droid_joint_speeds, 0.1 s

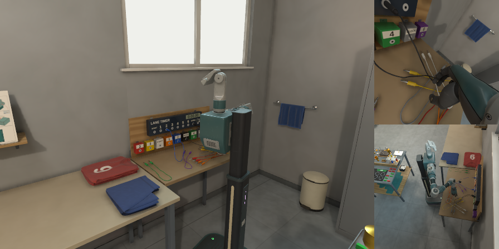R joints 101 87 -120 131 -133 98 -41, 370 -404 925, 14 0 -99, 3 -100 0, 28, tips 15 25 124, 24 68 125, 6 69 125, -10 41 66, -21 39 60. Torso joints 706. Base. Camera -601 1145 1556, 59 -76 -26, -79 -61 0

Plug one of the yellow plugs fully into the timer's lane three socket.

[-0.08, -0.06, 0.02, -0.41, -0.10, -0.46, -0.73, 0.70, 0.000, 0.000, 0.000, 0.000, 0.000, 0.000, 0.000, 0.000, 0.000, 0.000, 0.000, 0.000, 0.000, 0.000, 0.000, 0.000, 0.000, 0.000, 0.00]
